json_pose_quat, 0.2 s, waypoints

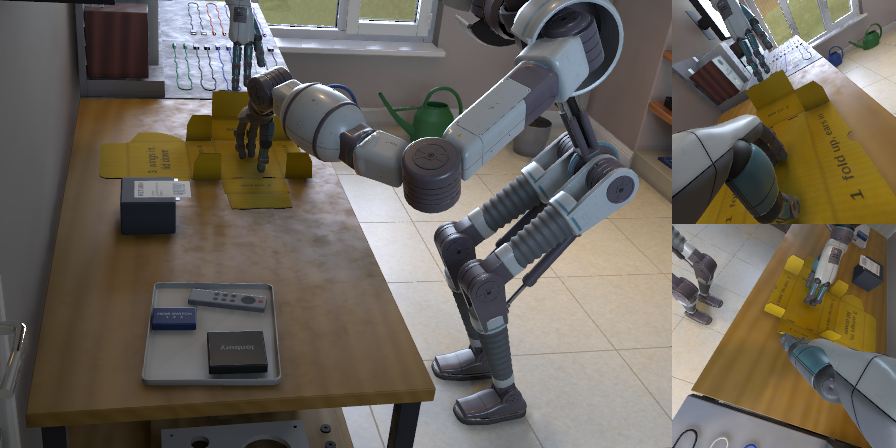R 710 -407 922, -11 -54 -83, 17 81 -56, 38, tips 72 128 91, 38 178 119, 8 195 119. L 728 -29 783, 0 0 -100, -26 97 0, 60, tips 21 -18 153, 30 -98 155, 6 -98 154. Base. Camera 1028 1817 1633, -24 -85 -48, -97 22 9
{"right": {"position": [0.710, -0.407, 0.922], "rotation": [0.029, -0.097, -0.952, 0.289], "gripper": 0.038, "thumb": [0.072, 0.128, 0.091], "index": [0.038, 0.178, 0.119], "middle": [0.008, 0.195, 0.119]}, "left": {"position": [0.728, -0.029, 0.783], "rotation": [0.002, -0.130, 0.992, -0.002], "gripper": 0.060, "thumb": [0.021, -0.018, 0.153], "index": [0.030, -0.098, 0.155], "middle": [0.006, -0.098, 0.154]}, "base": [0.000, 0.000, 0.000]}

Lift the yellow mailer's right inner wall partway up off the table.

{"right": {"position": [0.712, -0.397, 0.931], "rotation": [0.031, -0.096, -0.952, 0.288], "gripper": 0.040, "thumb": [0.073, 0.127, 0.092], "middle": [0.007, 0.199, 0.113]}, "left": {"position": [0.727, -0.028, 0.766], "rotation": [0.002, -0.129, 0.992, -0.001], "gripper": 0.059, "thumb": [0.021, -0.018, 0.154], "index": [0.030, -0.097, 0.154], "middle": [0.006, -0.099, 0.155]}}
